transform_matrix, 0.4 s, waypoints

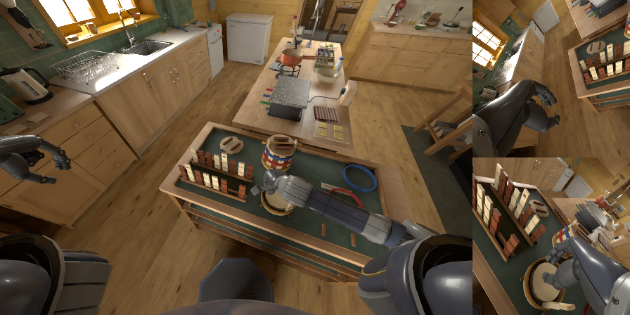R 416 -134 179, 2 1 -100, 100 8 2, 23, tips 15 28 125, 23 66 125, 6 66 125, -10 41 63, -22 39 56. L 313 433 453, 0 0 -100, -100 0 0, 23, tips 15 -28 124, 24 -66 125, 6 -65 125, -10 -40 66, -21 -39 59. Base. Head 0 52. Camera 108 0 771, 62 0 -78, 0 -100 0
right matrix: -0.080 0.997 0.018 0.416 0.997 0.079 0.010 -0.134 0.009 0.018 -1.000 0.179; gripper: 0.023; thumb: 0.015 0.028 0.125; index: 0.023 0.066 0.125; middle: 0.006 0.066 0.125; ring: -0.010 0.041 0.063; little: -0.022 0.039 0.056
left matrix: 0.001 -1.000 -0.003 0.313 -1.000 -0.001 -0.001 0.433 0.001 0.003 -1.000 0.453; gripper: 0.023; thumb: 0.015 -0.028 0.124; index: 0.024 -0.066 0.125; middle: 0.006 -0.065 0.125; ring: -0.010 -0.040 0.066; little: -0.021 -0.039 0.059
base: 0.000 0.000 0.000
head: 0.002 0.900

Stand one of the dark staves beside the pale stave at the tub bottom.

right matrix: 0.219 0.976 0.005 0.440 0.976 -0.219 0.003 -0.048 0.004 0.004 -1.000 0.177; thumb: 0.014 0.028 0.125; ring: -0.010 0.041 0.065; little: -0.022 0.040 0.058
left matrix: 0.000 -1.000 -0.001 0.313 -1.000 0.000 -0.001 0.435 0.001 0.002 -1.000 0.453; index: 0.023 -0.066 0.126; little: -0.021 -0.039 0.060
